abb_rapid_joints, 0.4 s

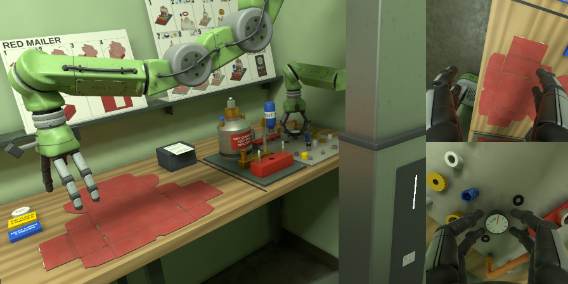R joints -14 -10 25 82 139 120 92, 430 -108 35, 0 0 -100, 48 87 0, 44, tips 19 -30 146, 18 30 147, -18 30 147, -18 -30 147. L joints 91 35 24 42 135 127 -112, 73 763 179, 0 0 -100, 92 40 0, 126, tips 18 74 147, 18 -74 147, -18 -74 147, -18 74 147. Torso joints 823. Base. Camera -633 701 458, 88 -35 -31, -41 -91 -12
T_ROB_R: MoveAbsJ [-14.2,-9.8,25.4,81.7,139.1,119.9,92.3], vmax, fine, tool0;
T_ROB_R: g_MoveTo 43.9;
T_ROB_R: Set_thumb [18.6,-29.8,146.4];
T_ROB_R: Set_index [18.4,30.1,146.8];
T_ROB_R: Set_middle [-18.4,29.9,146.8];
T_ROB_R: Set_ring [-18.4,-30.0,146.9];
T_ROB_L: MoveAbsJ [90.8,34.6,24.4,42.5,135.1,126.8,-112.4], vmax, fine, tool0;
T_ROB_L: g_MoveTo 126.1;
T_ROB_L: Set_thumb [18.4,74.0,146.6];
T_ROB_L: Set_index [18.4,-74.1,146.5];
T_ROB_L: Set_middle [-18.4,-74.1,146.5];
T_ROB_L: Set_ring [-18.4,74.1,146.5];
Set_torso [822.9];
Set_base [0.0,0.0,0.0];

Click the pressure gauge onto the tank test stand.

T_ROB_R: MoveAbsJ [-14.2,-9.5,25.1,81.4,139.4,119.4,92.6], vmax, fine, tool0;
T_ROB_R: Set_thumb [18.6,-29.9,146.4];
T_ROB_R: Set_index [18.4,30.2,146.7];
T_ROB_R: Set_middle [-18.4,30.0,146.7];
T_ROB_R: Set_ring [-18.4,-30.1,146.9];
Set_base [0.1,0.0,0.0];
